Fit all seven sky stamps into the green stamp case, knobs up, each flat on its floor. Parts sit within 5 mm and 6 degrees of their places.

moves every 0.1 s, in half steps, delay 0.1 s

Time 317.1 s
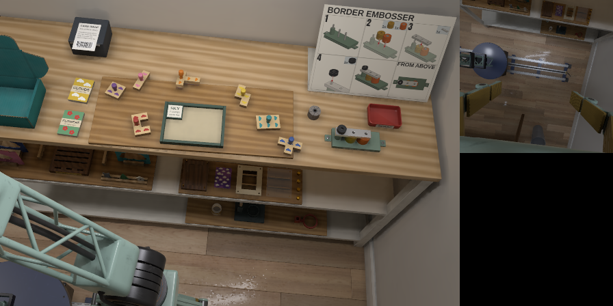C564 R474785285500600500600500494176e406604295

hold
B500495506
B500483521
B499467539
B498455553
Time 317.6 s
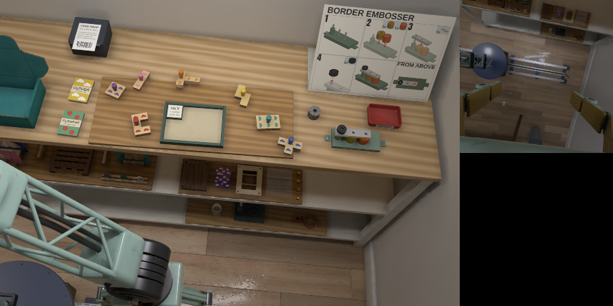C564 R478784290501600500600499497176e408604297

B497451557
B495457552
B495469538
B497486519
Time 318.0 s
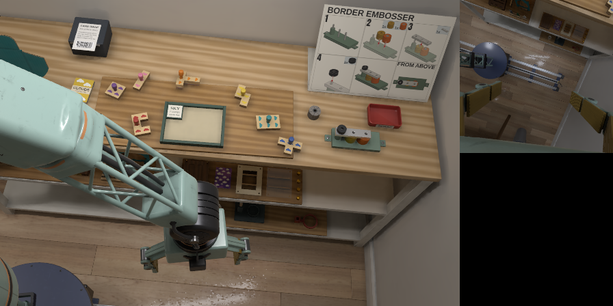C564 R498785314500600499599500513176e427604311

hold
hold
hold
hold
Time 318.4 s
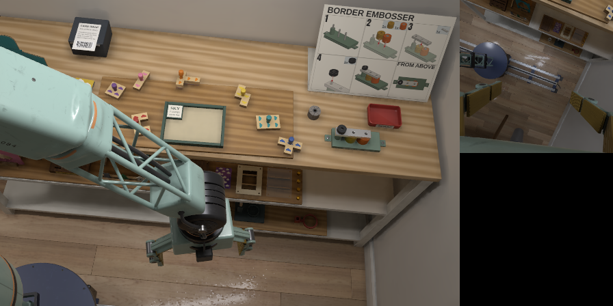C564 R499785317500600500599500514176e430604313

hold
hold
hold
hold
R494504512500500500460
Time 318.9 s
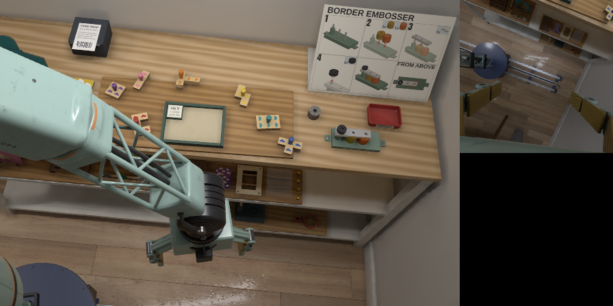C564 R499785317500600500599500514176e430604313

R488510528500500500460
R475520558500500500460
R461528583
R452536604500500500460
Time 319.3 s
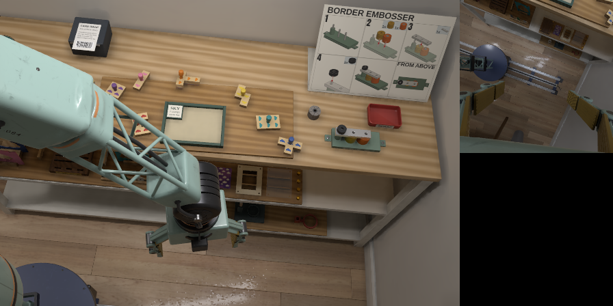C564 R496788325500600500599500514158e431604317

R449538611500502500460
R449540614503502500460
R447538615503500500460
R449538614503500500460
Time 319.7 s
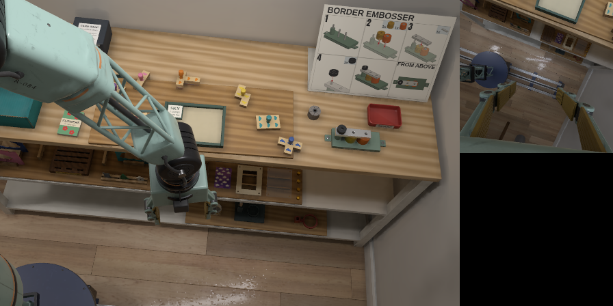C564 R485796348500600499599500513107e431607332

R449540614503500500460
R446540613504500502460
R446538613506500501469
R449538614
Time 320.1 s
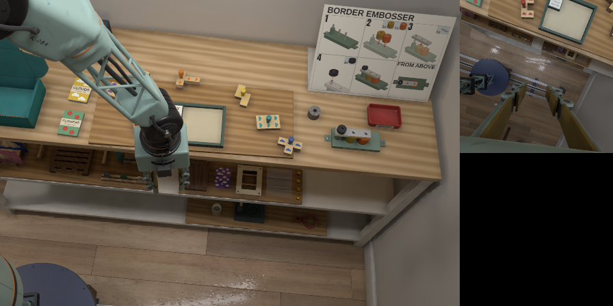C564 R474804372500600498599500513049e430611351

R449538614506502501500
R447540615
R448540616
R449540614
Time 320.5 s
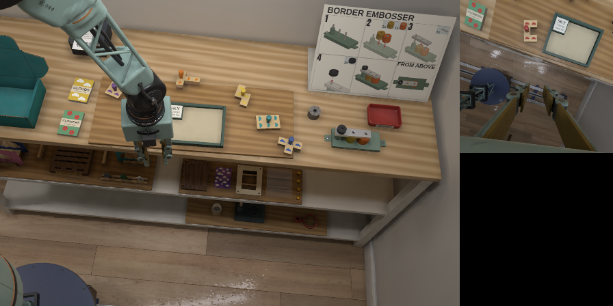C564 R463812396501600498599499512040e428617370

R449540614
R447540615
R447538615504502502500
R451538610
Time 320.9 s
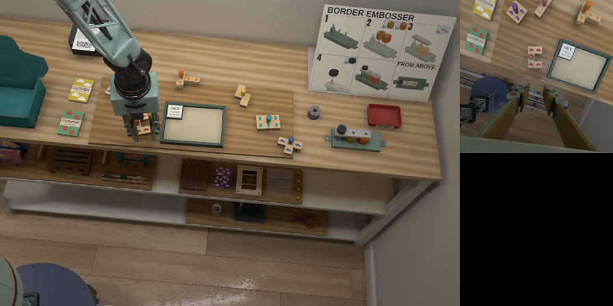C564 R453821419501600498599500512040e422625389

R457534598
R469524570
R480514544
R491506519
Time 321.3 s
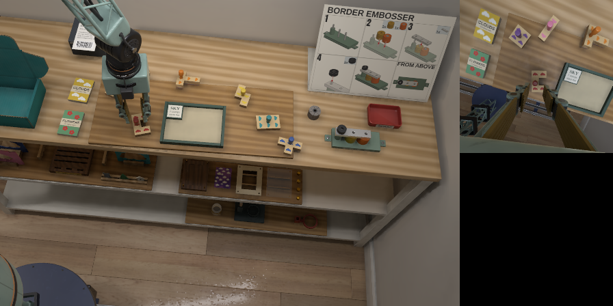C564 R445827437501600497599500511040e416632404

hold
hold
hold
R500504500
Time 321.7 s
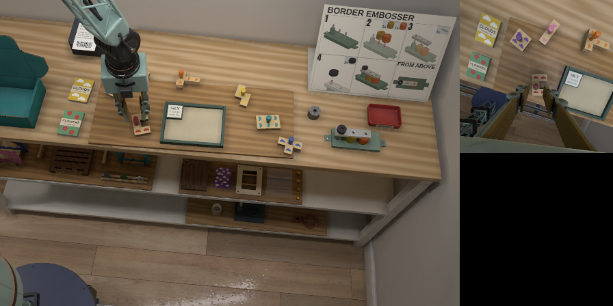C564 R444827438500600499599500511040e416633405

R500508500
R500520500
R498530501
R498536501
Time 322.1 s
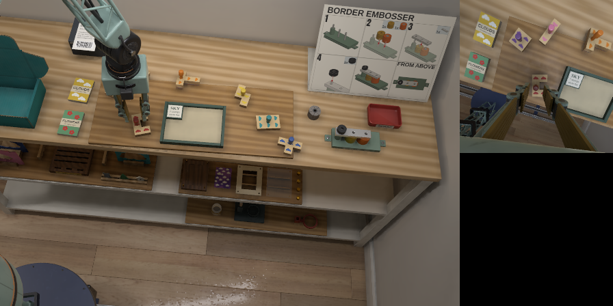C564 R444830438500600500599500511040e417634406

R500536500502500499488
R500526500
R500516500
R500506500
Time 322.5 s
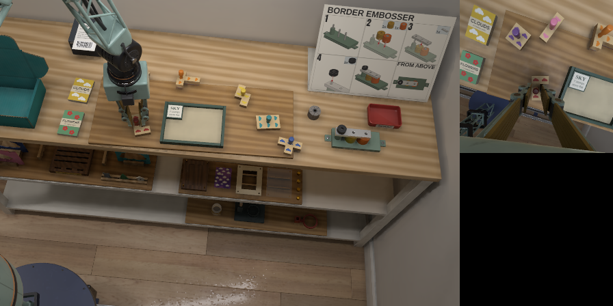C564 R444837438500600500599500511028e419640409

hold
hold
R500500500500500500480
R500500500
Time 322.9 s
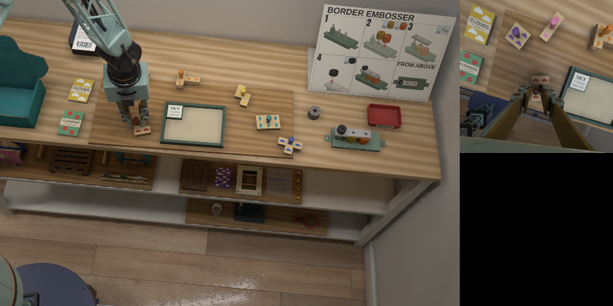C564 R444837438500600500599500511028e420640409

hold
hold
hold
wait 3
R500488500
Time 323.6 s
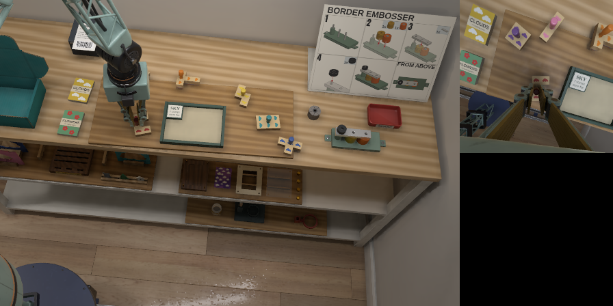C564 R444837438500600500599500511015e420640409

R502474499
R510454497500504500500
R526440496500510500500
R554434493498518501500
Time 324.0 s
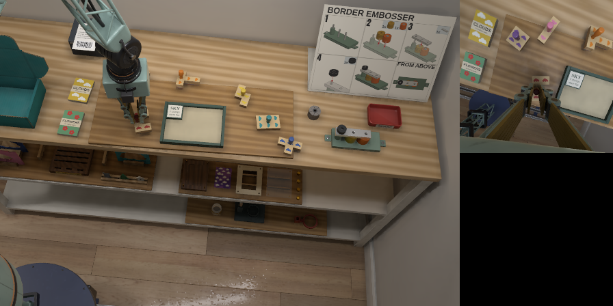C564 R446830438501600501600499509015e418636406

R580442491498526501500
R595472491498530501500
R593502489500530500500
R571530493500522497500
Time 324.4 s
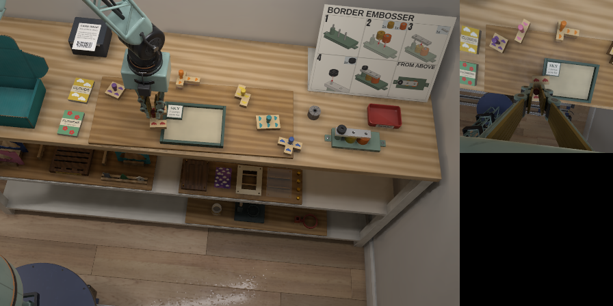C564 R462821436499600500600501490015e422631397

R544540496501514494500
R517534500
R504524499
R499512498500500497500
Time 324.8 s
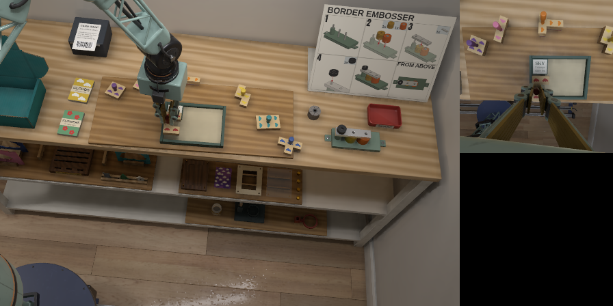C564 R470827435500600500598500481015e430638397

hold
hold
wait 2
R500502500500502500500
R500506500500504500500
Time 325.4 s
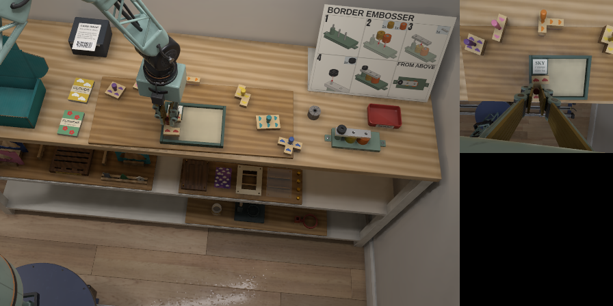C564 R470829435501600500598499481015e430639398

R500510500500504500500
R500510500
R500510500502502499500
R500510500
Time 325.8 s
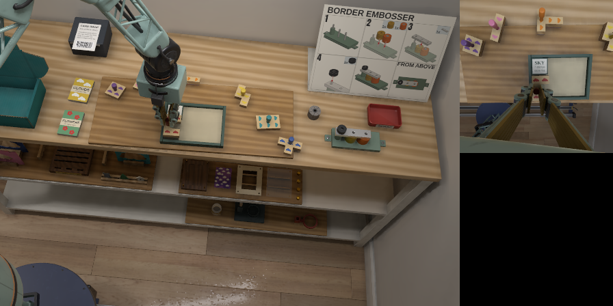C564 R470830435501600500598499479015e431640398

R500512500
R498510501
R500510503
R501510502
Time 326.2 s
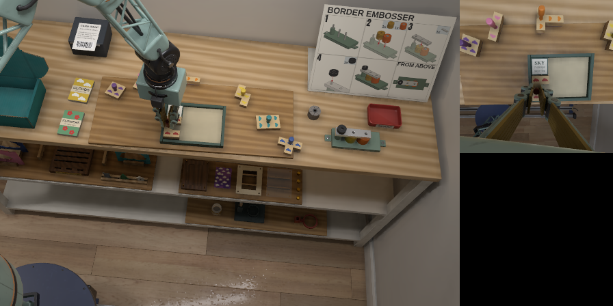C564 R470833435501600501598499478015e432641399

R500510500
R500506500
R500502500
hold
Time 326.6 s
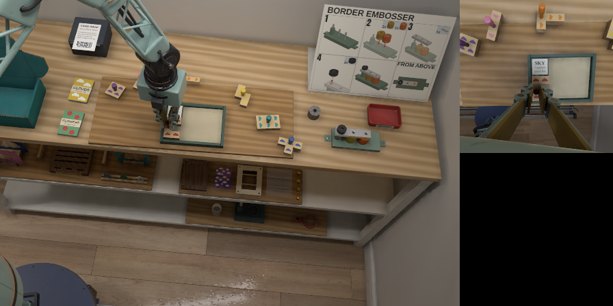C564 R470834435501600501598499478015e432643400

hold
hold
R500500500500500500512
hold
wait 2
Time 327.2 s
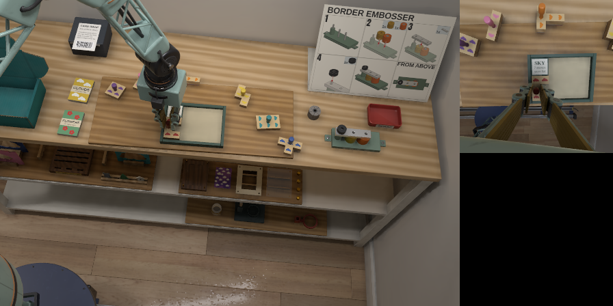C564 R470835435501600501598499478027e432643400

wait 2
R500492500
R500480500
R498462501
R495452506
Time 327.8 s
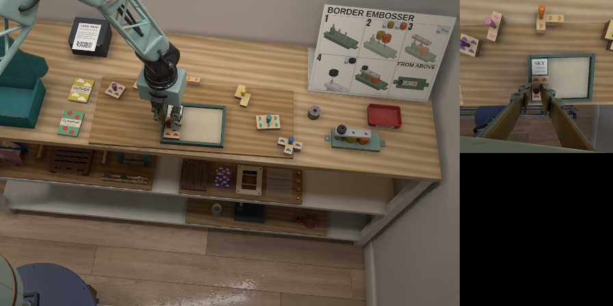C564 R470833435501600501598499478028e432642399

R486456525500498503500
R474472546500498503513
R463488571498498501500
R453496586498496501500
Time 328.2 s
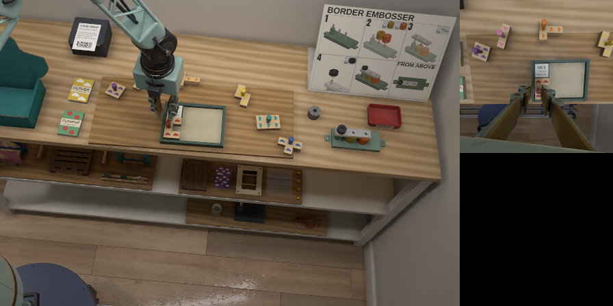C564 R467824440501600501598500479028e426636399

R446502593
R448502595500496500500
R448500595501496502500
R448502592501496502500
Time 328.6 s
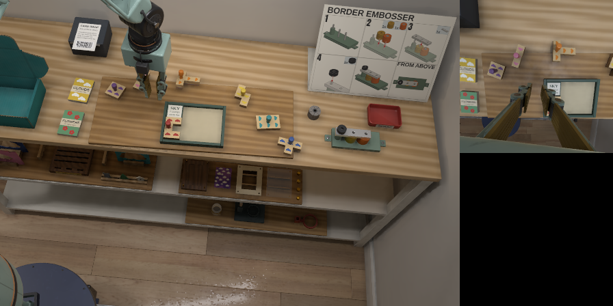C564 R457824459501600499598499481028e417639410

R450508588503496500500
R454512580
R468514558504498502500
R480512534
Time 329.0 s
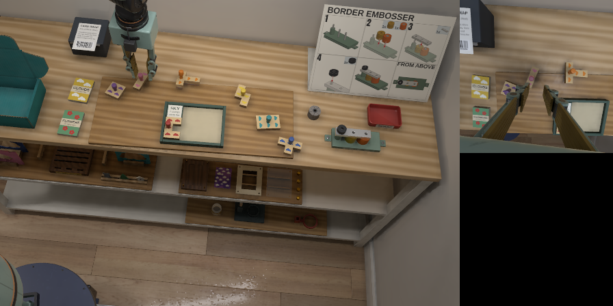C564 R446825477501600499599499484041e409644421

R493506515
hold
hold
hold
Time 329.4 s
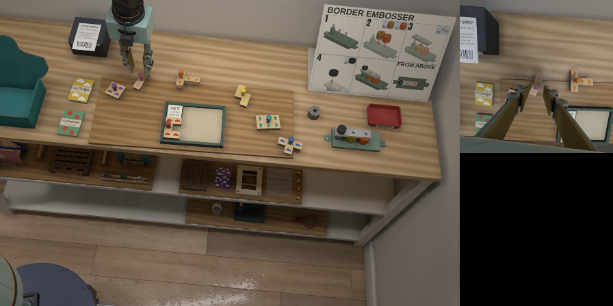C564 R444827482500600499599500484041e407647423

R499504498
R499510498
R499522498
R500532500
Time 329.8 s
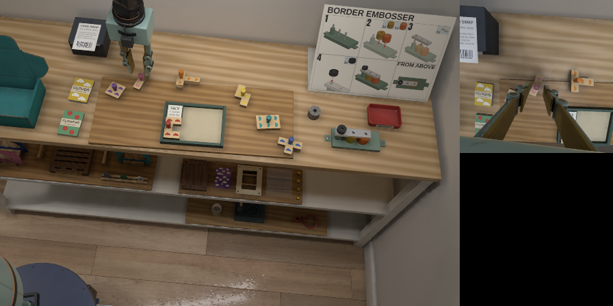C564 R444827482500600500599500484041e408647423

R500538500
R500536500500500500488
R500524500
R500516500
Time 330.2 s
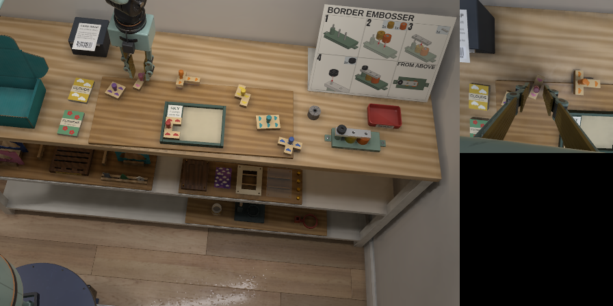C564 R444835482499600500599501484041e409652426

hold
R500502500
hold
R500500500500500500480
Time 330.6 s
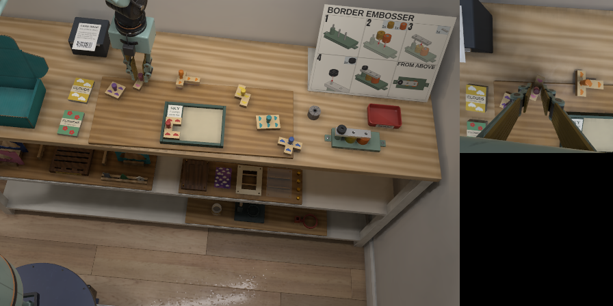C564 R444837482499600500599501484029e410653427

hold
hold
hold
hold
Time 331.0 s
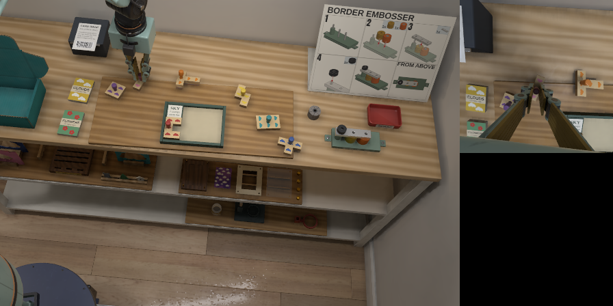C564 R444837482499600500599501484015e410653427

hold
R500488500
R502474499
R508452497500508500500
R516440491500520500500
R533434481500540500500
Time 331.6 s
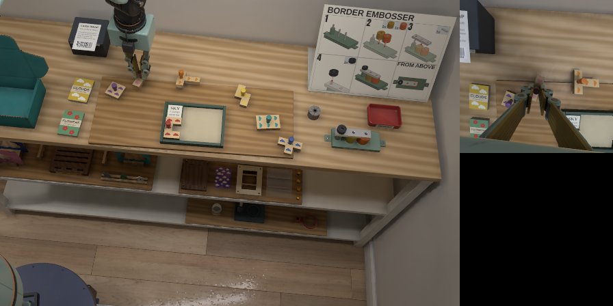C564 R444832482500600501598500482015e409650425

R550442471498560501500
R564462466498574501500
R567484463498580501500
R567498463499582498500
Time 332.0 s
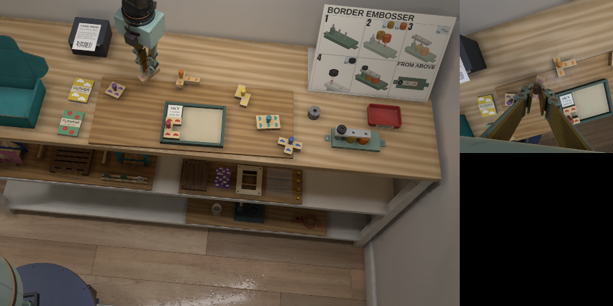C564 R454820476500600501584501445015e412642416

R567500463499582498500
R567500463499582498500
R567500463499582498500
R567500463499580498500
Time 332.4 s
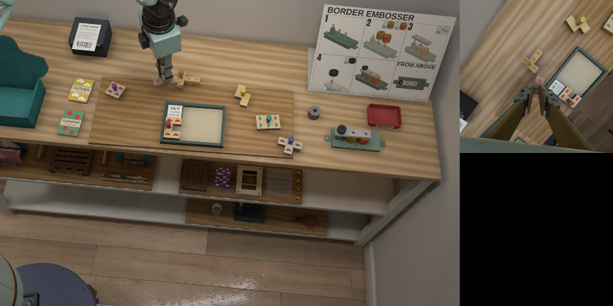C564 R468819469500600500537501407015e421643411

R567500463500580497500
R569500462500582497500
R567502463500582497500
R567500463499582498500
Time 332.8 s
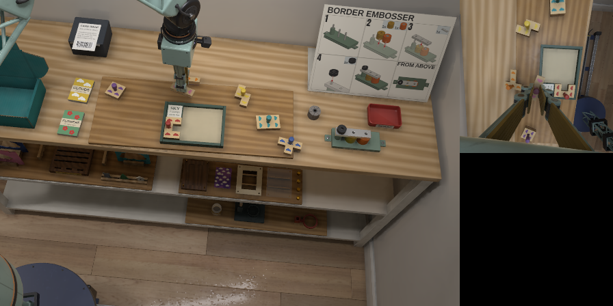C564 R482819461500600500478500402015e429645405

R569500462499582498500
R569500462500582497500
R567502463500582497500
R561510465500578497500
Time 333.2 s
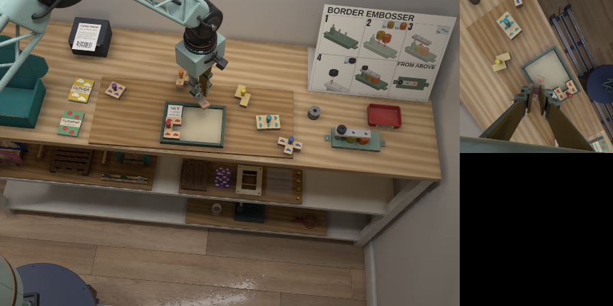C564 R497819453500600500426500432015e437648399

R557520469500570497500
R541532478500550497500
R527538486500530497500
R511534495500512497500
